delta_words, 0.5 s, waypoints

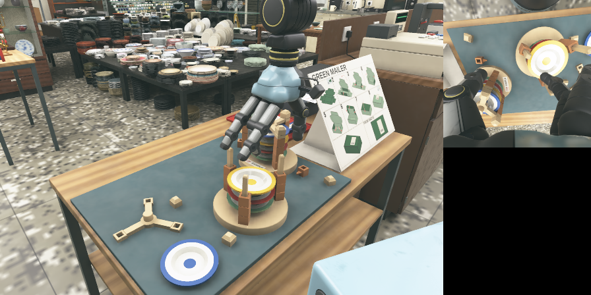R 126 314 626, -1 100 -3, -81 -2 -58, 111, tips 0 -75 176, 30 124 158, 0 60 178, -30 124 157. Camera 480, 0 47 88, 100 0 0

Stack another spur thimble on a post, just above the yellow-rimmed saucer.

R right 90 down 16 away 79 tipaway 7 ccw 1 tipleft 4 close 36t500518500i500501499m500479500r500501499
